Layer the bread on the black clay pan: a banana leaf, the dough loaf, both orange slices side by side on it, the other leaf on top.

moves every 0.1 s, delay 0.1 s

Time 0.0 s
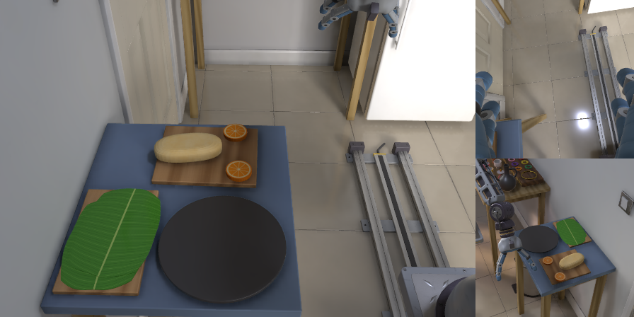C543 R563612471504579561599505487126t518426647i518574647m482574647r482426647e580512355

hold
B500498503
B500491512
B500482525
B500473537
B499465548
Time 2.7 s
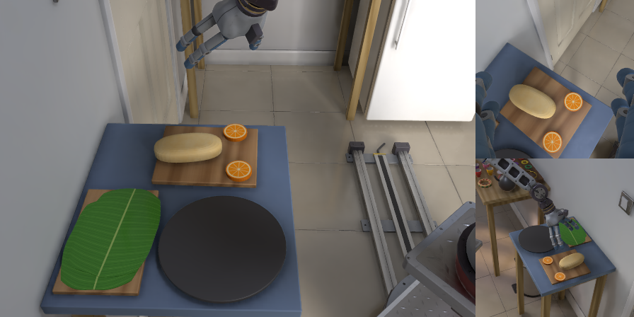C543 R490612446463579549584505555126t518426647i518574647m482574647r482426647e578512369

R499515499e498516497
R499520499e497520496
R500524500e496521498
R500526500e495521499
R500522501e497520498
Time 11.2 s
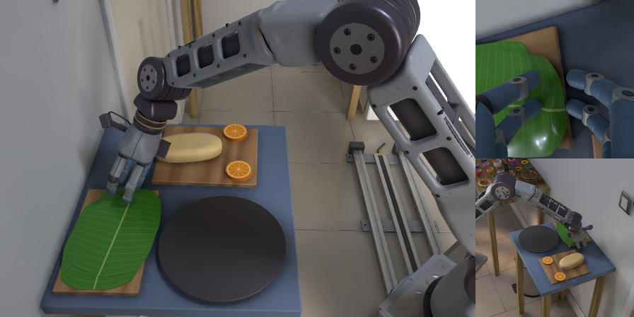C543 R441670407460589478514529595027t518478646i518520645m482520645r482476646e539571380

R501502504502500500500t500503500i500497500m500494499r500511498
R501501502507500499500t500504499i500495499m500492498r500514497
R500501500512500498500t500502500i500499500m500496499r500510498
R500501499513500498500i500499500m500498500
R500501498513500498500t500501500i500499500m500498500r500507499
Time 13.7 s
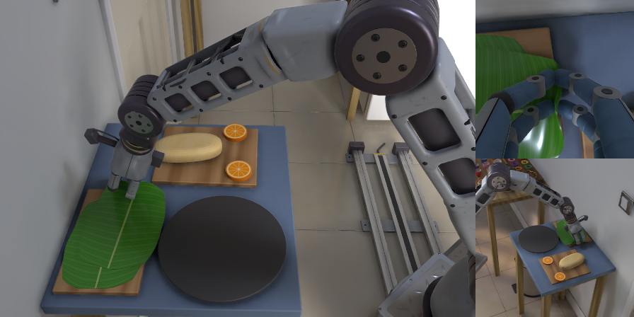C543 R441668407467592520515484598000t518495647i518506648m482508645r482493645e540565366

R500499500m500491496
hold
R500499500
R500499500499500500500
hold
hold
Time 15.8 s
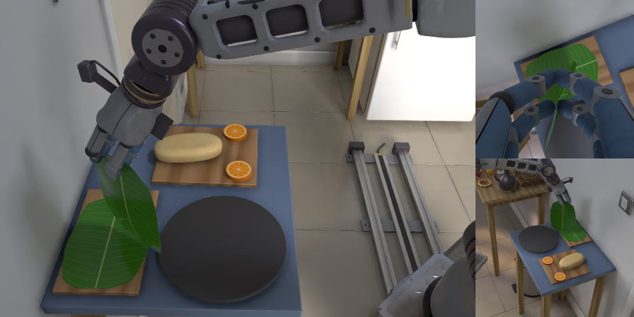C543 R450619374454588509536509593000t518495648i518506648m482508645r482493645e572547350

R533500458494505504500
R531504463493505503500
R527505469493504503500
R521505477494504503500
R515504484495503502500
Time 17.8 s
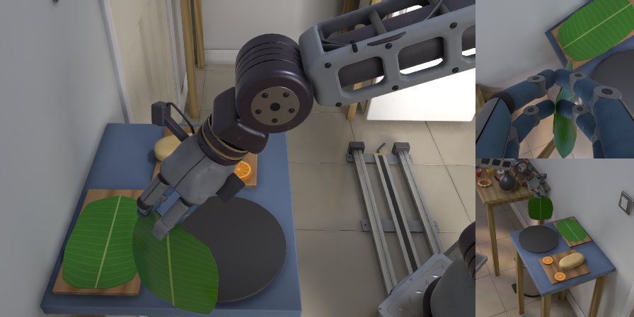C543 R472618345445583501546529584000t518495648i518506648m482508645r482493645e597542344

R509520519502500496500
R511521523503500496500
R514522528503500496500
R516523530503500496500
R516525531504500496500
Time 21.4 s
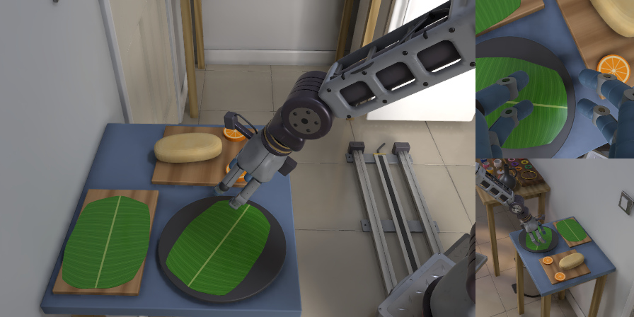C543 R497654394456587522543499590052t518466646i518533646m482533646r482467647e593543349

R492483516506493501500t500489500i500512500m500512500r500488500
R487488523507494499500t500489500i500512500m500511500r500488500
R484493528507494498500t500491500i500510500m500510500r500490500
R483498532507493498500
R482501533507493498500
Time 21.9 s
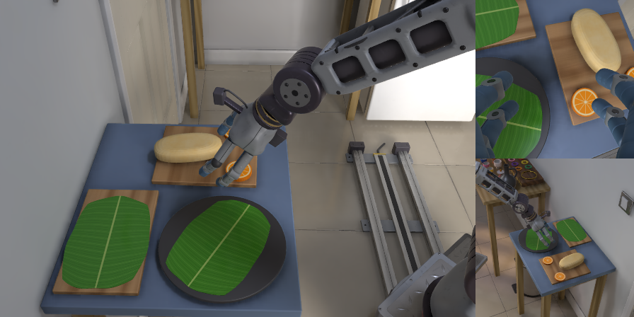C543 R491645406451583527529487595089t518447646i518552647m482552647r482448647e593543350

R482503533507494498500
R482504533508494497500
R482505533508494497500
R483506531507494498500
R485506529506494497500
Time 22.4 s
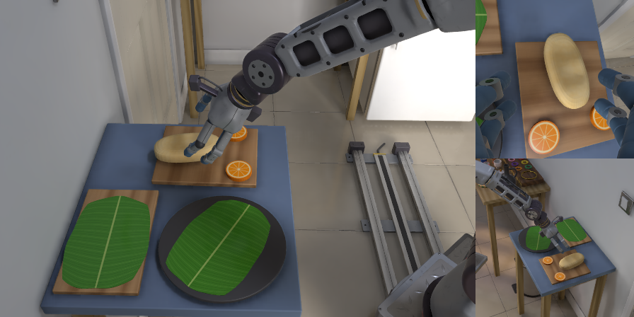C543 R481647424451581531516473595092t518446646i518554647m482554647r482446647e579546359

R486506526505494496500
R488507521503493494500
R490508517500493491500
R493510510496494488500
R496511505494495487500
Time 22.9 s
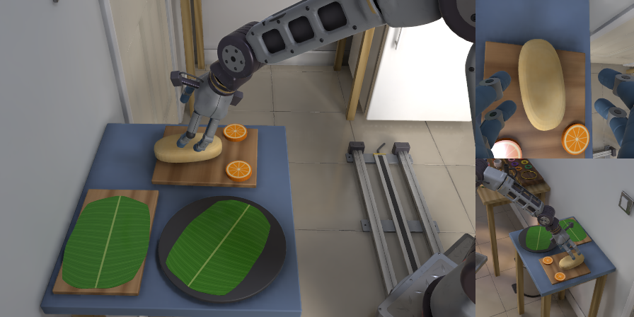C543 R474652436458586529500468595092t518446646i518554647m482554647r482446647e569551369

R499507501496497491500
hold
hold
R500500500
R499501500500500499500t500502500i500498500m500498500r500502500
R497507501497500496500
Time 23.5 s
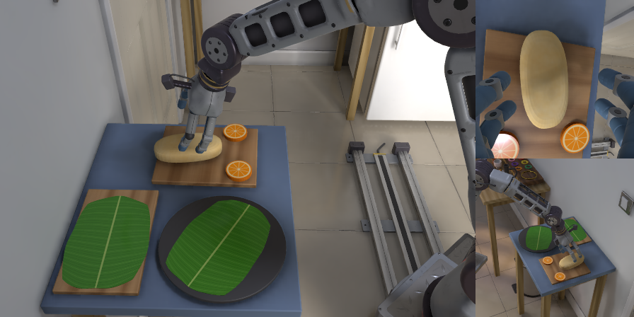C543 R474654436466591523493473596092t518446646i518554647m482554647r482446647e563554372

R494515502494500493500t500502500i500498500m500498500
R493522502492500489500
R493525501491500487500
R495524501491500487500
R497520501491500487500
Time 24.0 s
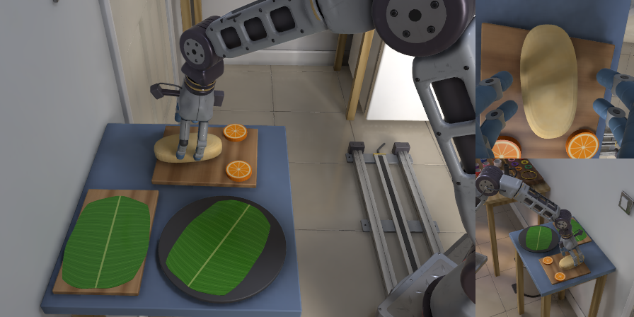C543 R472663437481597513490485598088t518448646i518552647m482552647r482448647e553561379

R498515501492500488500
R498510501494501491500
R499505500497501495500
R500502500499500498500
hold
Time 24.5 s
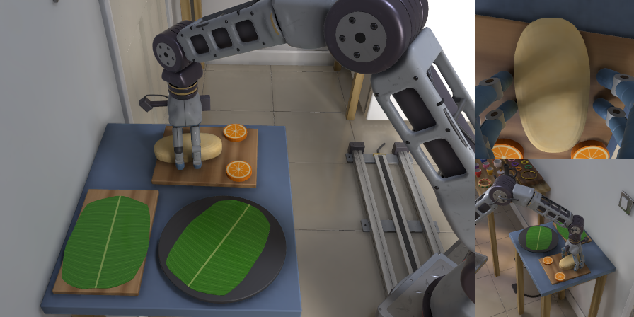C543 R471670437500600500490500599088t518448646i518552647m482552647r482448647e543571386

Ri500498500m500498500r500502500
Rt500504500i500495500m500495500r500505500
Rt500507500i500492500m500491500r500509500
Rt500510500i500490500m500489500r500511500
Rt500509500i500489500m500488500r500512500
Ri500488500m500488500r500512500
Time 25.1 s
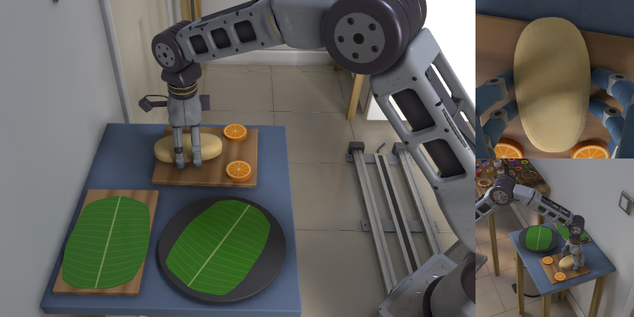C543 R471670437500600500490500599076t518454646i518546647m482547646r482453647e542571386

Rt500505500i500488500m500488500r500512500
Rt500508500i500488500m500488500r500512500
Rt500511500i500488500m500488500r500512500
Rt500512500i500488500m500488500r500512500
Rt500502499i500496499m500497499r500503499
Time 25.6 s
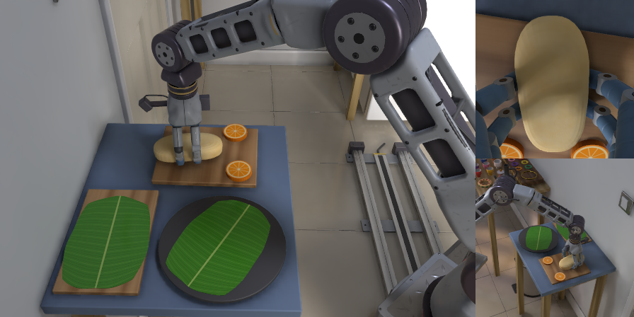C543 R471670437500600500490500599054t518463647i518533647m482534647r482464647e543571386

Rt500504499i500492498m500493498r500507498
Ri500492498m500492498r500508498
hold
hold
hold
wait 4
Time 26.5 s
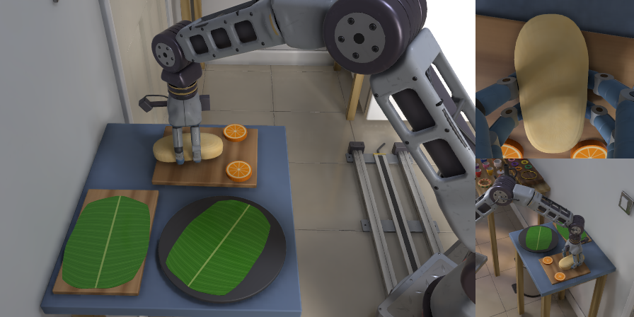C543 R471670437500600500490500599049t518466647i518530647m482531647r482467646e543571386

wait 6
R500498500
R500496500
R500493500
R500488500500499500500
R500479500500496500500
R500471499500492500500i500495499
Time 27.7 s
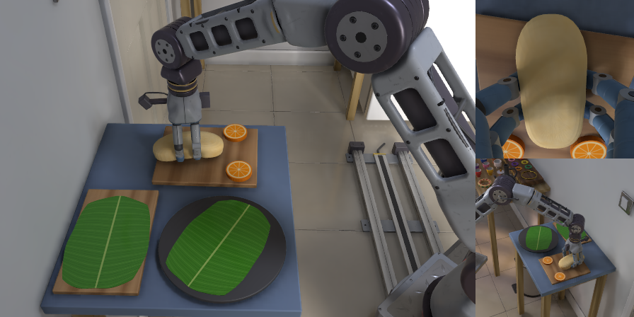C543 R472668437500600500489500599046t518466647i518529647m482529646r482469646e543570386

R502471493500489500500
R505475485500487500500t500504499
R509483473500485500500
R513491461499485500500
R515496453499485500500
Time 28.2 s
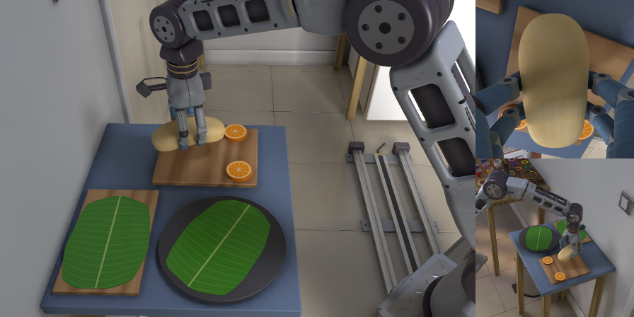C543 R474654430500600500468500595045t518467646i518528647m482529646r482469646e549564380

R516498452500486500500
R516499450500486500500i500495499
R516498450500485500500
R516498450500485500500
R516498450499485500500
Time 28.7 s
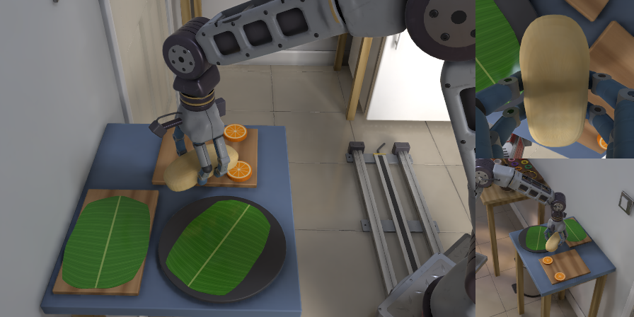C543 R482654403500600500443500582044t518468646i518528647m482529646r482469646e560553365

R516499452499485499500
R515501455499486500500
R512509463499486500500
R509516473500486500500
R505523485500488500500
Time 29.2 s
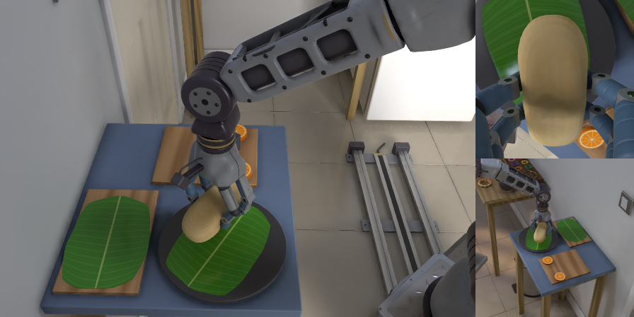C543 R490655379499600500422500563044t518468646i518528647m482528646r482469646e570548354

R502525494499491500500
R501521499499495499500
R500513500500498500500
R500506500
R500502500
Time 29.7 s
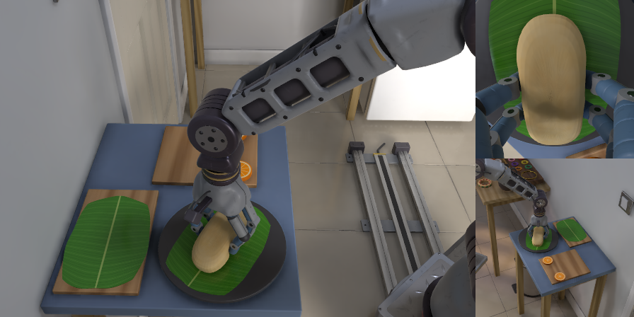C543 R491667375500600499414500551044t518468646i518527647m482528646r482470646e566549354

hold
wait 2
R500500500t500496502i500503502m500503502r500497502
Rt500485504i500519504m500519504r500482504
Rt500468503i500531503m500531503r500471503
Rt500465498i500540498m500539498r500463498
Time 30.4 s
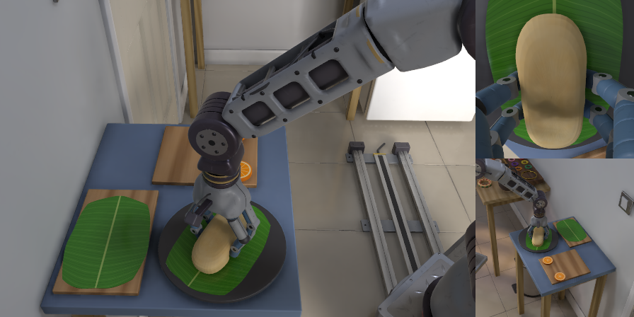C543 R491667375500600499414500551049t518465647i518530648m482531648r482467648e565549355

Ri500529496m500528496
Rt500489497m500516496r500485496
Rt500498499i500506498r500494498
Rt500499500
Rt500498500m500501500r500499500
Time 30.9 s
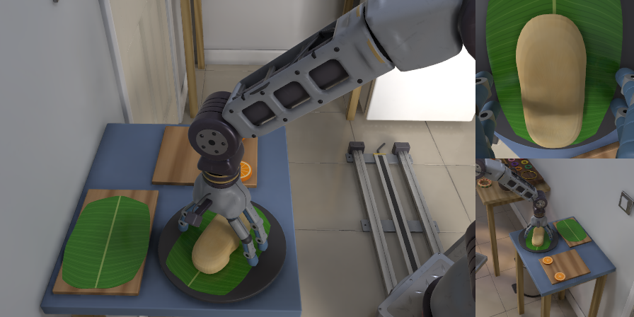C543 R491667375500600499414500551126t518427647i518573647m482573647r482427647e565549355

Rt500499500
R500499500t500503500i500499500m500497500r500503500
R500493500t500507500i500495500m500494500r500506500
R500487500500500501500t500509500i500492500m500491500r500509500
R501481500501499503500t500510500i500490500m500490500r500510500
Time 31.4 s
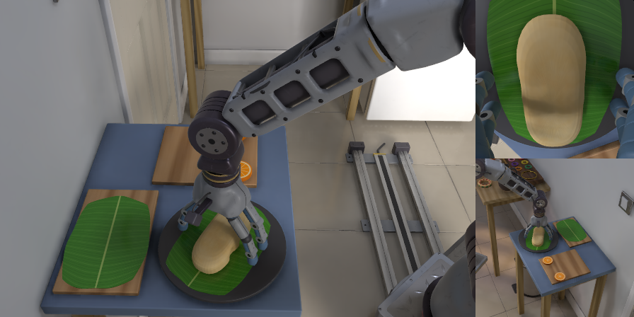C543 R491666375500600499414500551126t518430647i518572647m482571647r482429647e566549354

R501476501502498505500t500509500i500490500m500490500r500510500
R501472502504497510500t500507500i500490500m500490500r500510500
R502470504506496514500t500505500i500490500m500490500r500510500
R504473510507495515500t500505500i500489500m500489500r500511500
R505480517507495514500t500506499i500489499m500489499r500511499
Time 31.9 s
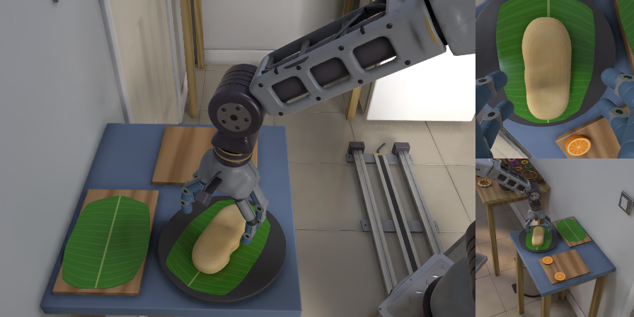C543 R492653376485599505413484547096t518443647i518556647m482555647r482445647e580545350

R506489524507496511500t500507499i500489496m500489494r500511494
R506496531507496509500t500508500i500489492m500489490r500511490
R507503536508496506500t500508498i500494493m500494493r500505494
R507506538508496504500t500508494i500496493m500496494r500504494
R507510538507496501500t500508491i500498495r500502497
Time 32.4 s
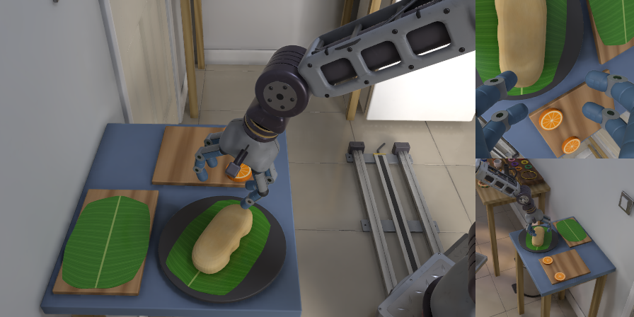C543 R494647390465592515415462535067t518455646i518538640m482537638r482462639e592543349

R507511538506497499500i500498497
R507513537505497498500t500504498i500498500m500498500r500502500
R506514536504496496500t500503502i500494499m500494499r500506499
R505515534503496494500t500501498i500501500m500501500r500499500
R505516529501496492500i500502500m500502500r500498500
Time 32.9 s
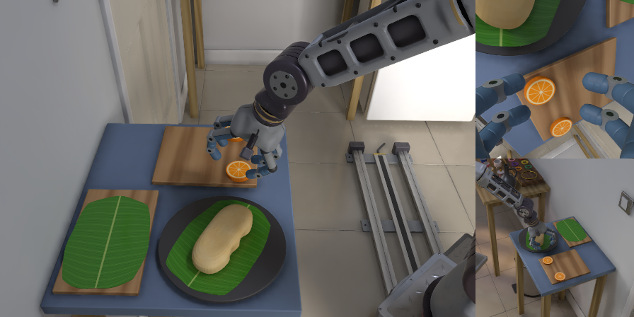C543 R498654411465591522412461525054t518464639i518534636m482533635r482466636e586544355

R503518521498496491500
R501520513497496491500
R500519506496496492500
R500515502496497493500
R500508500498498495500
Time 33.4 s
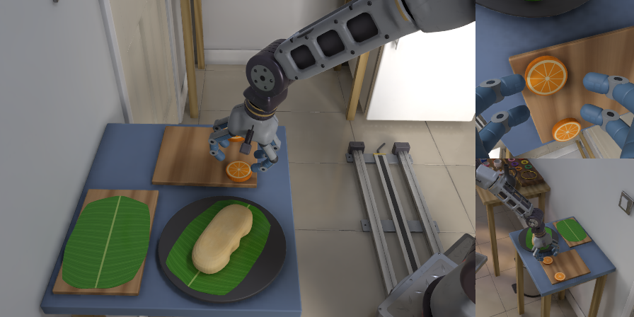C543 R500663421477596517405474519055t518464636i518536636m482535635r482465636e575548365

hold
hold
hold
R498508499498500498500t500504495i500497495m500497495r500503495
R497515499495500495500t500503498i500497499m500497499r500503499
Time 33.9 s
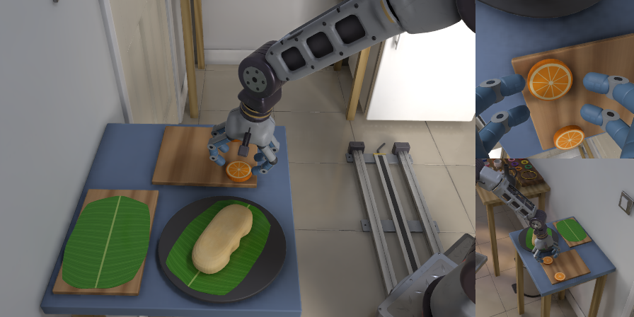C543 R500666421482597514404480517055t518464636i518536636m482535635r482465636e572549367

R497517500493500492500t500504499i500493499m500494499r500506499
R499515500493500491500t500500499i500499498m500499498r500501498
R499512500494500492500t500500501i500499499m500499499r500501499
R499508500495500493500t500502501i500496498m500496498r500504498
R499504500497500496500t500500499i500501499m500501499r500499499
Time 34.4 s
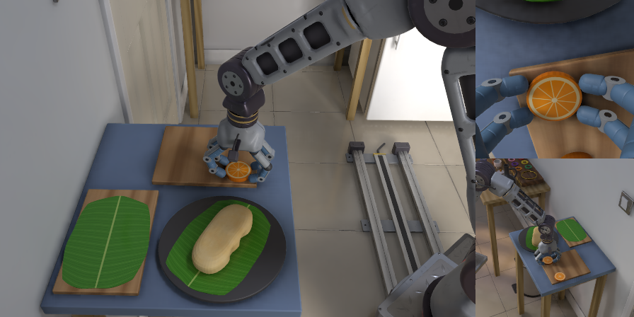C543 R499673420497600502402497519047t518468633i518531632m482531632r482469632e563554373

Rt500502498i500498498m500498498r500502498
R500503500500500500500t500499499i500503499m500503499r500497499
Rm500503500
Rt500499500
hold
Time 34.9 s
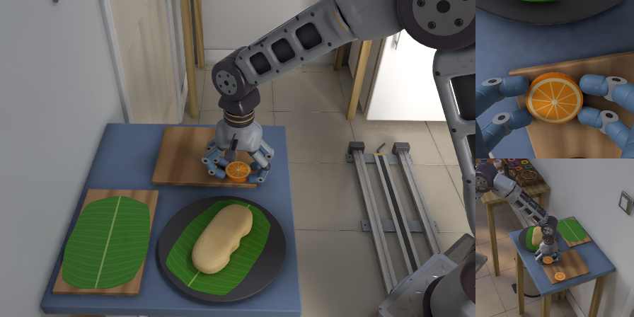C543 R499674420500600500402500519047t518469631i518531631m482531630r482469630e560556375

R501502501r500498500
Rt500499500r500498501
Rt500501500i500498500m500498500r500500501
Rt500504500i500495500m500495500r500504501
Rr500505501
Rt500505500i500495500m500495500
R500501500500500500500t500505500i500495500m500495500r500505500
Rt500505500
